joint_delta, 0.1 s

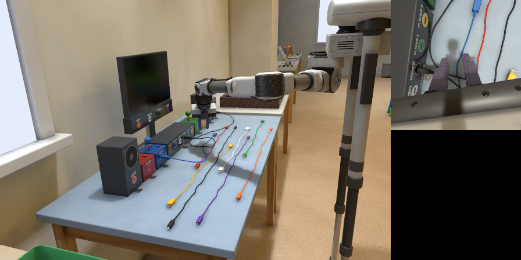R joints -65 94 96 105 -105 -61 30, 762 24 93, 18 -39 -91, -91 -41 -1, 25. Torso joints 590. Base. Camera 301 1341 500, 34 -89 -29, -94 -34 -6

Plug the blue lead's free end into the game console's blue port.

R552493495491481479562500 T495 B500500500
